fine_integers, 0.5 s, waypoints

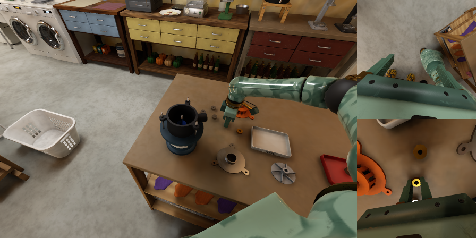R 471 -427 15, 1 0 -100, -67 74 -1, 19. L 404 402 358, 0 0 -100, 0 -100 0, 110. Base. Head -23 48. Camera 122 -31 574, 61 -26 -74, -39 -92 0
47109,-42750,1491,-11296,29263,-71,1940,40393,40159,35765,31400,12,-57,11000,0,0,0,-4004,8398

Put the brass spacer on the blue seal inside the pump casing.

46961,-41949,7726,-12009,28963,-94,37,40386,40159,35767,31398,12,-56,11000,-5,-5,1,-3997,8396
